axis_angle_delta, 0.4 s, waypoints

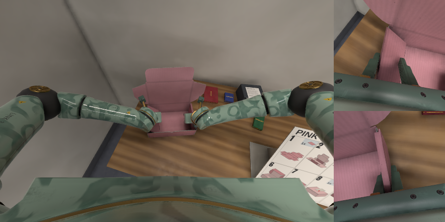R 458 -135 828, 51 4 -86, 8 -100 0, 9. L 440 83 867, 54 2 -84, 7 -100 2, 43. Base. Head 0 57. Camera 110 1 1436, 54 0 -84, 0 -100 0

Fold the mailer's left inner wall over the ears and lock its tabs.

right position: 0.2 -0.1 -0.7; rotation: -0.01 -1.00 0.03 1.4; gripper: 0.7
left position: 0.0 1.0 -2.9; rotation: 0.37 0.88 0.30 0.2; gripper: 2.2
base: 0.0 0.0 0.0
head: 0.1 0.0
